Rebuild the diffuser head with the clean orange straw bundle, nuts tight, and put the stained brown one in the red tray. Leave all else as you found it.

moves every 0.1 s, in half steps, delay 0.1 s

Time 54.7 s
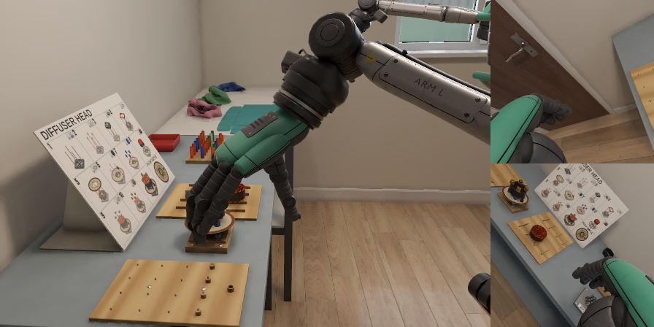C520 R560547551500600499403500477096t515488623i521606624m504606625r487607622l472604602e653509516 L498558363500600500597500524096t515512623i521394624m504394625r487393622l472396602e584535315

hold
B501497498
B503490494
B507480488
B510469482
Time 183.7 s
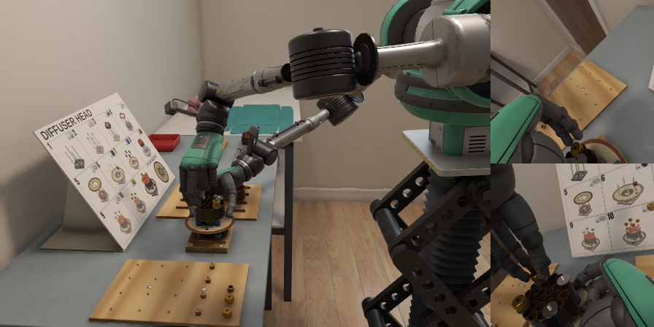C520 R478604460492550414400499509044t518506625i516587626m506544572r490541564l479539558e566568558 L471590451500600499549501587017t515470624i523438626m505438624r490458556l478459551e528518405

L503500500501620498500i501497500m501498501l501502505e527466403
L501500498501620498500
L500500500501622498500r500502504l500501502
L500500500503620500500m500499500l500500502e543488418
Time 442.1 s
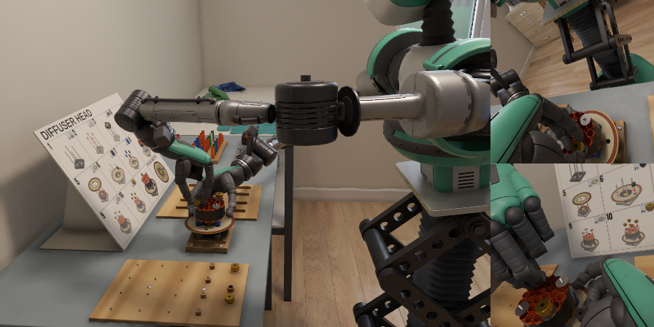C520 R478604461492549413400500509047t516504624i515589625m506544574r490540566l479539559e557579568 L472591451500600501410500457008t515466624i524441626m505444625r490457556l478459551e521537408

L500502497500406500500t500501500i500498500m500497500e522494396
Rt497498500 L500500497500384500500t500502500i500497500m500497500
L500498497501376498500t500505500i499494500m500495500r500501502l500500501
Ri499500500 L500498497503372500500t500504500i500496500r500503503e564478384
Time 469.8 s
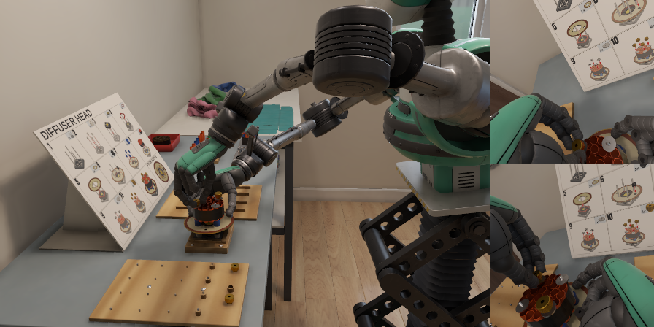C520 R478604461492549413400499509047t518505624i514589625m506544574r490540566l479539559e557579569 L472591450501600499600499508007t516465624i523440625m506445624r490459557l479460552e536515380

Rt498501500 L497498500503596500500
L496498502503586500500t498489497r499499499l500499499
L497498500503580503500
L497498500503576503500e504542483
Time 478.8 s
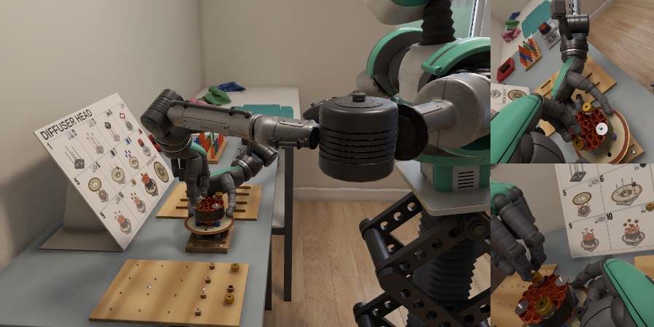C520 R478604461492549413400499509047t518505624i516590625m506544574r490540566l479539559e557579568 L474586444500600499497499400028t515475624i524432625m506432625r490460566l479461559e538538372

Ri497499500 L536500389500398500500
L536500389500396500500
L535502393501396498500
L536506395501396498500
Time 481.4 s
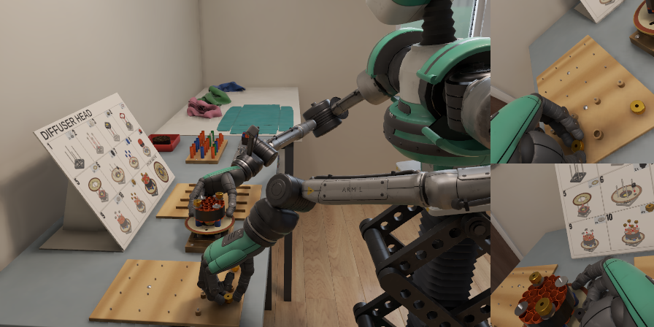C520 R478604461491549413400499509047t518504624i515588626m506544574r490540566l479539559e557580568 L489612399500600500600500490012t515467624i524440626m506440625r490460566l479461559e579539348

Lt500495499i499501499r500500497l500500497
Lt500494499i499503499m500504499l501500497
Lm500503499r500500497
Lt500494498r500500497l501499498
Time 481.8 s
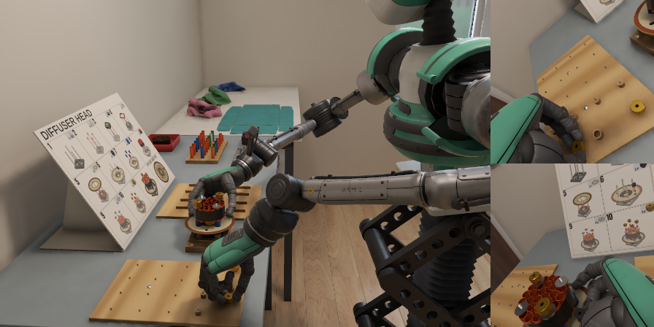C520 R478604461491549413400499509047t518505624i515589625m506544574r490540566l479539559e557579568 L489612399500600500600500490010t516466624i523440625m507442625r490460563l479461557e579539348

Lt500493497i500503499m499504498l500500498
Rt499501500 Lt500492497r500500497l500500498
L500498500i500504499m500505498r500500497l500500498
L499486502l500499498
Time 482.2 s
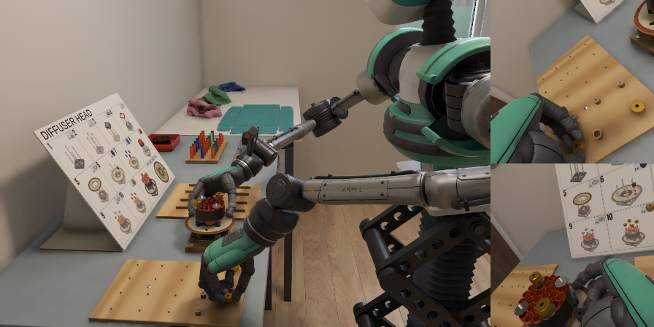C520 R478604461491549413400499509047t518505624i515589625m506544574r490540566l479539559e557579568 L489612399500600500600500490008t515464623i524440625m506442625r490460560l479460554e579539348

L499472502500494500500i499505499r500499497l500499498
L498458506500476500500
Rt500501500 L497450510500456500500
L494434516498430499500t501492498r499499499l500499499
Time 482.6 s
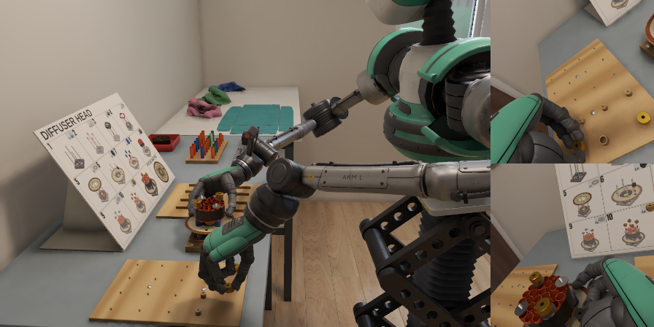C520 R478604461491549413400499509046t518505624i515589625m506544574r490540566l479539559e557579568 L489604400500600500600500506008t515465623i524441625m506443625r490459557l478459552e578539348

L492422522498408499500t501491498i499505498
L489418535498396499500t501489497i499506498m499505498r500499499l500499499e385494544
Ri499499501 L486426548498394499500r500498499e364488566
Ri498499501 L481442565498396499500t501488496e356490590
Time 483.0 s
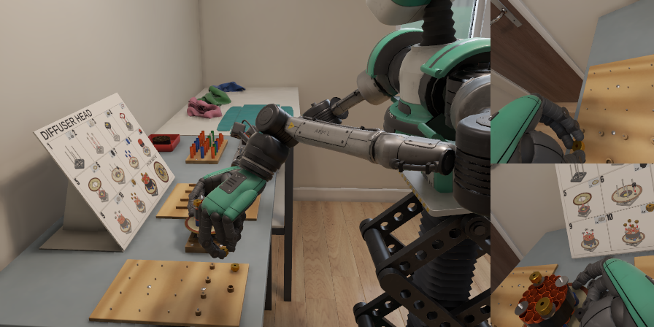C520 R478604461491549413400499509046t518505624i515589625m506544574r490540566l479539559e557580569 L487589407500600501573499569007t515464624i524441625m506443625r490458556l478458551e558538356

Rt498500500 L477460586498402499500m500505498e361478613
Ri498499500 L476480600497414497500e377452627
L475492602497426497500e401430636
L473496600497432500500e425438636
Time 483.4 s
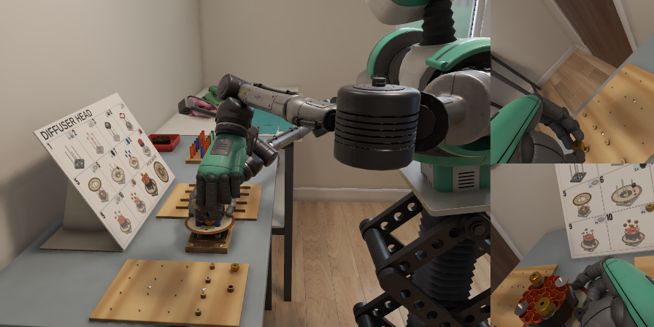C520 R478604461491549413400499509046t518505624i515588626m506544574r490540566l479539559e557579568 L482583426501600500519500598007t515464623i524441625m506443625r490457556l478458551e532529380

Rt498500500 L473498600499432502500e444450638
Ri498500499 L475500602500434500500t501489497i498507498e457468641
L473498600502434501500e472480639
L475500594502438501500e484494633
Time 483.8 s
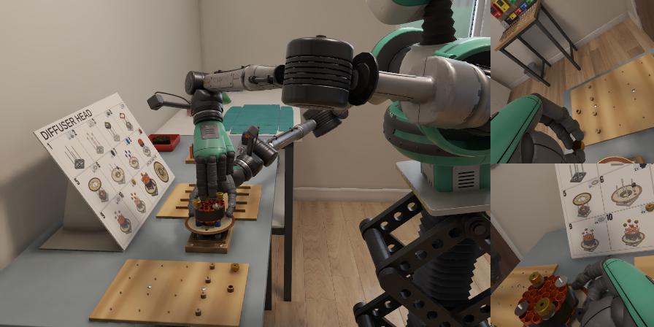C520 R478604461491549413400499509046t517505624i515589625m506544574r490540566l479539559e557580568 L477583446501600499471501596007t515464624i524441625m506443625r490457556l478458551e523522409

L477500586502444501500e497500628
L484510562502460501500e501510598
Rt498499500 L489514541502476501500e504514564
L494514516502488501500e501514527
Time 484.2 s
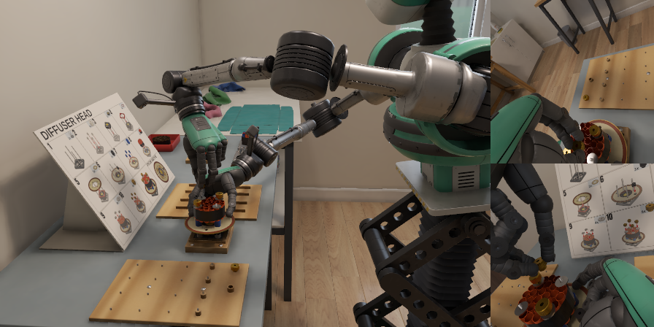C520 R478604461492549413400499509046t517505624i515589625m506544574r490540566l479539559e557580568 L474585460501600499444501583007t515464624i523441625m506443625r490457556l478458551e522523430

Lt501491497i499506497m500504498
Rt499499500 Lt501494498i499505498m500503499
L500500500
Lm500502499
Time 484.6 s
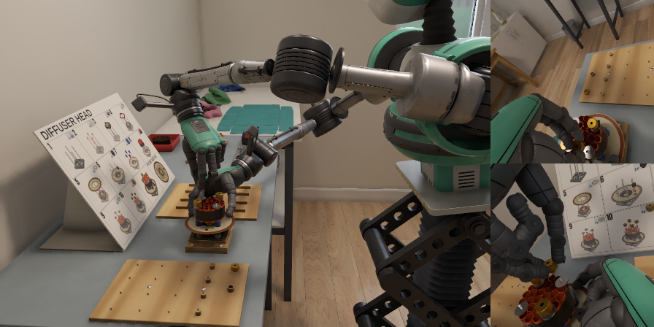C520 R478604461491549413400499509046t517505624i515589625m506544574r490540566l479539559e557579568 L473586461500600500442500582008t515465624i523441625m506443625r490457556l478458551e522524431

L502508501t501492498
L505518504
L504520501
L502516501
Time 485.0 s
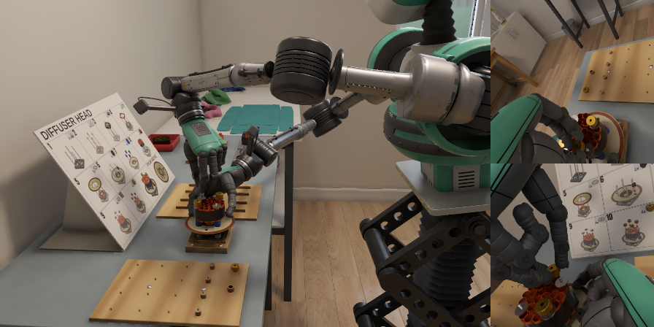C520 R478604461491549413400499509046t517505624i515589625m506544574r490540566l479539559e557579568 L474588461500600500442500582008t515465624i523441625m506443625r490457556l478458551e522525431

Ri499500500 L500512500
L500510500
L500508500
Rt499499499 L498510499t501491497i499506498m500503499
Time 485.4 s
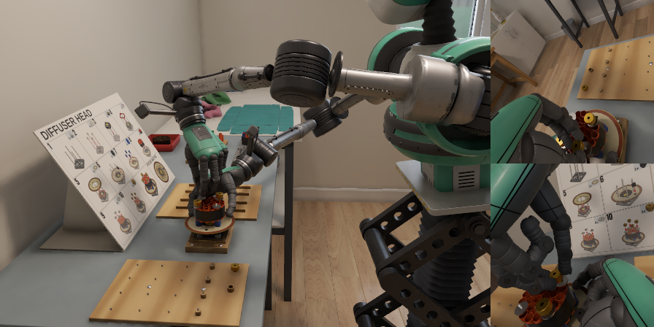C520 R478604461491549413400499509047t518505624i515589625m506544574r490540566l479539559e557579568 L474590461500600500442500582008t515465624i523441625m506443625r490457556l478458551e522526431

Lt501490497i499507498m500504499
Rt499499499 Lt501489496m500505498
Rt499499500
Rt500499500 Lt502489496i498507497
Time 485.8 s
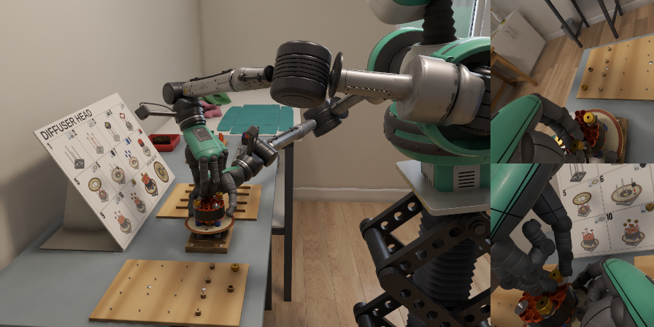C520 R478604461491549413400499509047t518505624i515589625m506544574r490540566l479539559e557579568 L474590461500600500442500582007t514464624i524441625m506443625r490457556l478458551e522526431

Rt500500501
L498498499
L498492499
Rt499501500i498499501 L496486499
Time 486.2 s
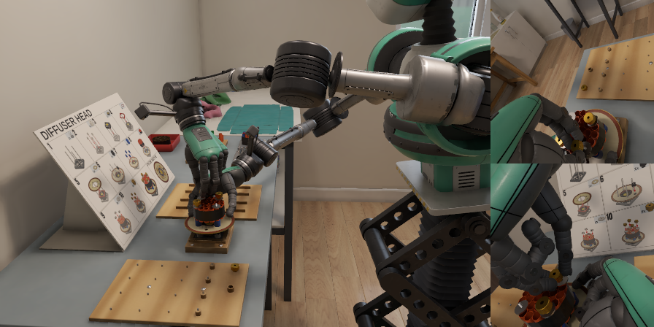C520 R478604461492549413400499509047t519504624i515589625m506544574r490540566l479539559e557579568 L474590461500600500442500582007t515464624i523441625m506443625r490457556l478458551e522526431

L494484498t502493498i499505499m500502499
L494490498
L497496497
Ri498499499 Li499506498
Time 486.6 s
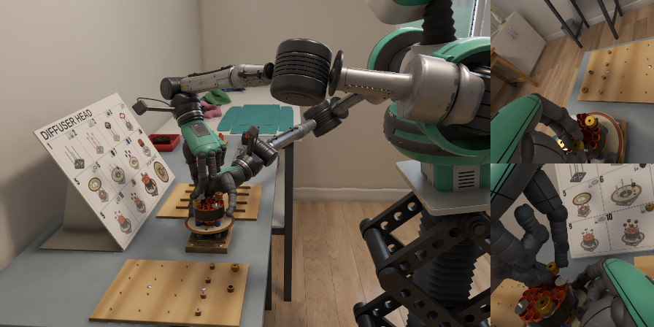C520 R478604461491549413400499509047t519505624i515589626m506544574r490540566l479539559e557579568 L473588461500600500442500582008t516465624i523441625m506443625r490457556l478458551e522526431

Rt498501500
hold
L499504502
L499510502
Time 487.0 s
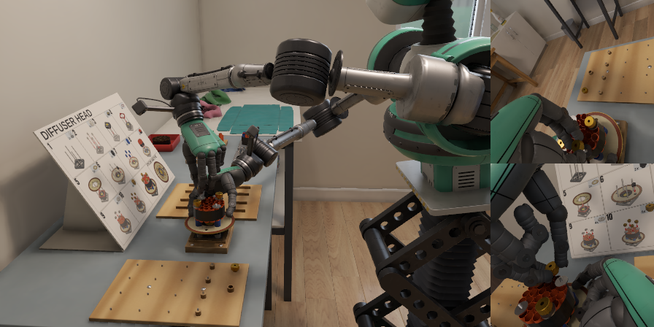C520 R478604461491549413400499509046t518505624i515589626m506544574r490540566l479539559e557579568 L473588461500600500442500582008t516465624i523441625m506443625r490457556l478458551e522526431

Rt498500500 L497512500
L497512500
L499510502
L500506500t500493498
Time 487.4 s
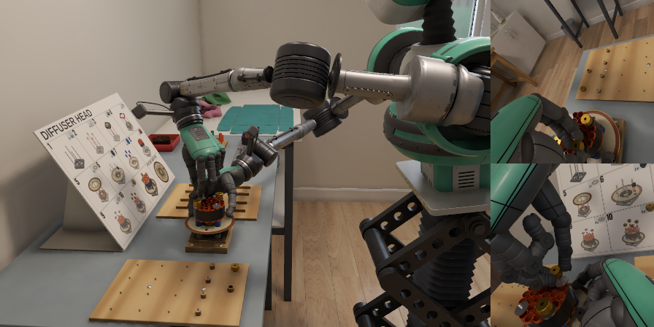C520 R478604461491549413400499509046t517505624i515589625m506544574r490540566l479539559e557579568 L473590461500600500442500582008t516465624i523441625m506443624r490457556l478458551e522527432

Ri498499499 L500506500
Lt500491497i499507497
L500506500t500489496m500503499
Lt501488496i499507497
